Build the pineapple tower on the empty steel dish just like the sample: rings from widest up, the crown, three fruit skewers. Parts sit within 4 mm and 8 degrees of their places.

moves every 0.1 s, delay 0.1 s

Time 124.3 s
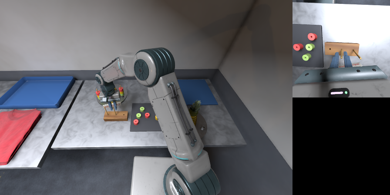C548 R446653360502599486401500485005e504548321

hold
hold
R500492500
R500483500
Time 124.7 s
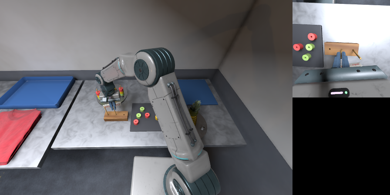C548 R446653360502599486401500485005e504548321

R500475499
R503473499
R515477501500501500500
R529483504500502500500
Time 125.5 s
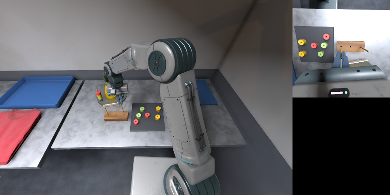C548 R462639361501599486401499487005e516538314

R558497506500502499500
R558497506499502500500
R559497506500502500500
R559497506500503500500
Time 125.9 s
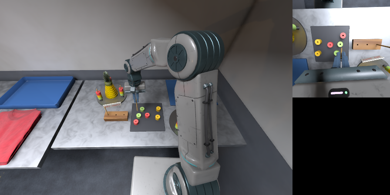C548 R486638364501599486400500491005e526533310

R558496506
R558497507500502499500
R558497507500503499500
R558497506
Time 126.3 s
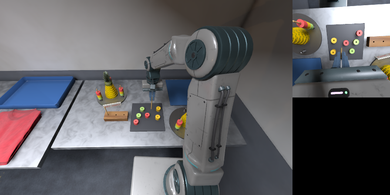C548 R510637367500599486400500494005e535530306

R558496506499502500500
R558497506499502500500
R558497507500503500500
R558497506500503499500
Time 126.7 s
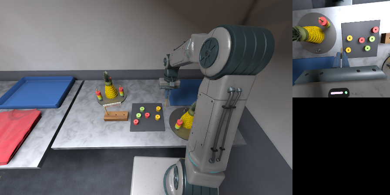C548 R533636370500599486400499498005e542529305

R558497506500503499500
R556498506e522505504
R550503506500502500500
R542508504
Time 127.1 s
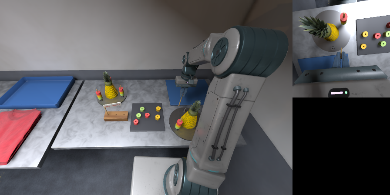C548 R557635373500599486400500501005e550530305

R525513503
R511514501
R502513500
R500510500
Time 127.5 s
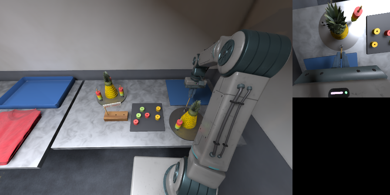C548 R568639374499599486400500502005e555533309

R499506500
R499504500
hold
R500501500
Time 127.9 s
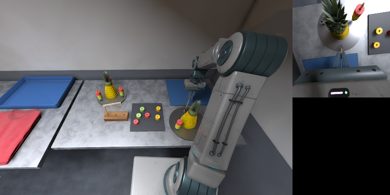C548 R568642374500599486400500502005e556534310

hold
hold
R500504501
R499508501
R499510501
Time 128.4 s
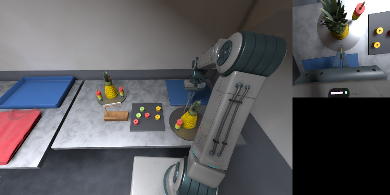C548 R568643374500599486400500503005e556534311

R500510500
R500511500
R500513500
R500512500
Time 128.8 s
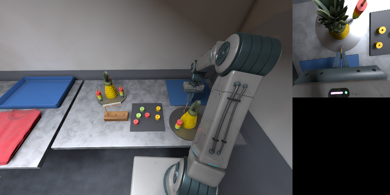C548 R568648374500599486400500503005e556536313

R501511500
R500507500
hold
hold
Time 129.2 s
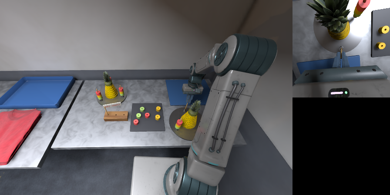C548 R568651374500599486400500503005e557537315

R500501500500500500517
hold
hold
hold
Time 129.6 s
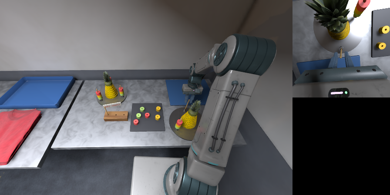C548 R568652374500599486400500502022e557537315

R501495500
R500488500
R500478500
R498470500
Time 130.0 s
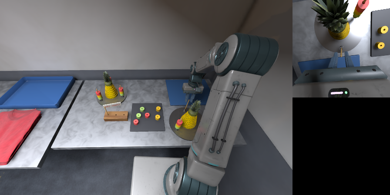C548 R568649374500599486400500503022e556537314

R492471500499501500522
R481480499498500500500
R467493500496500500500
R455504500493500501500
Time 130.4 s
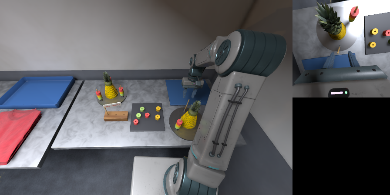C548 R563639374500599484400500503044e554533309

R449511499492500501500
R447514499492500500500
R447514499493500500500
R446514499492500500500
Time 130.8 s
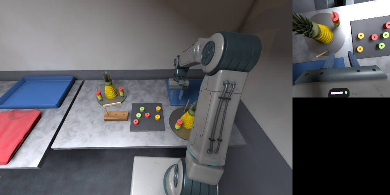C548 R543643374500596474400500503044e548536315

R446513499492500501500
R446513499492500501500
R447513499493500501500
R447514499493500500500
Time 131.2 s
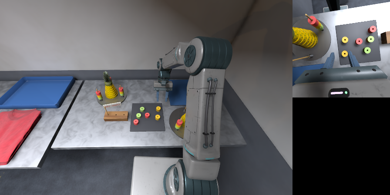C548 R521648373499593463400500503044e540541323

R447514499493500500500
R448515499493500500500
R454517499493500501500
R462522499494500501500
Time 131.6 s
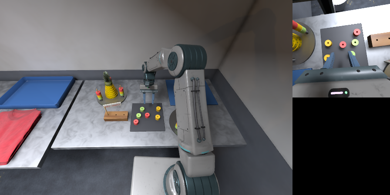C548 R499654372499589454400501503044e530550332

R475523500
R487520500
R497514500
R500509500
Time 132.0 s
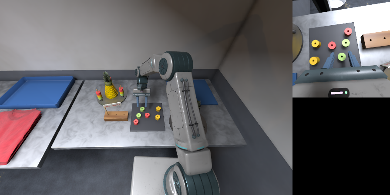C548 R490663372499587450400500503044e524558338

hold
R500501500
hold
hold
R500508500
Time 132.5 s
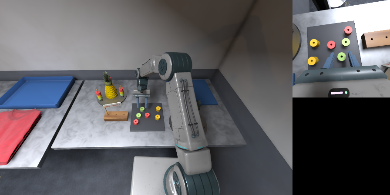C548 R490664372499587450400500503044e524560339

R500515501
R500521501499500500500
R500519501
R501514500
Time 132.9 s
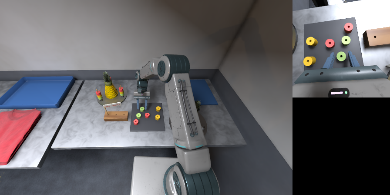C548 R490671372499586450400500503044e524563341

R501507500
hold
R500501500
R500500500500500500481
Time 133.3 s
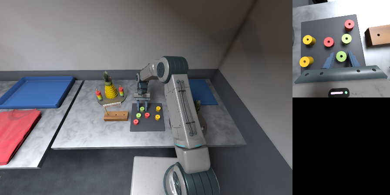C548 R491673372499586450400500503044e523565342

hold
hold
R500500500
R500500500500500500491
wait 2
R500493500
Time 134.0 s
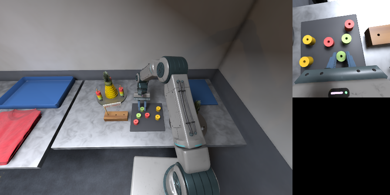C548 R490673372499586450400500503029e523565342

R503486500
R515478500
R529475499
R542473500
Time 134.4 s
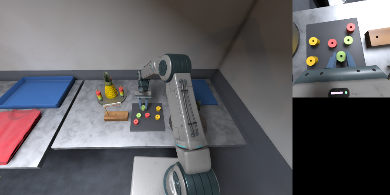C548 R494667372499587450400500503029e525562341

R549474500e528480487
R552475500e529481487
R552476500
R552475499
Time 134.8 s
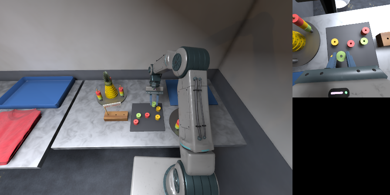C548 R514657373498587450400500503029e535554335

R552475500
R552475500
R552476500
R552476499
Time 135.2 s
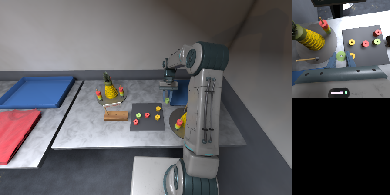C548 R535647373498587450400500503029e544547330

R552475500
R551476500
R550478500
R543486500
